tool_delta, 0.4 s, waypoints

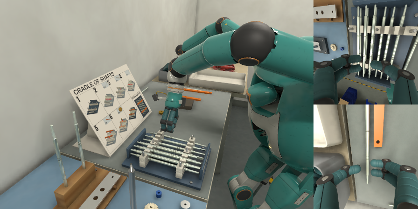R 174 499 1426, 5 98 18, -34 19 -92, 20, tips 0 -19 130, 12 18 131, -12 18 130. L 51 422 647, -12 95 -29, 36 31 88, 18, tips 0 18 129, 12 -17 131, -12 -17 130. Base. Camera 554, 0 43 90, 100 -1 0

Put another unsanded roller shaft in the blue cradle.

R503510552490501505501t500500500i500500499m500500500 L500500500500500500501t500500500i500500500m500500500 B500500500
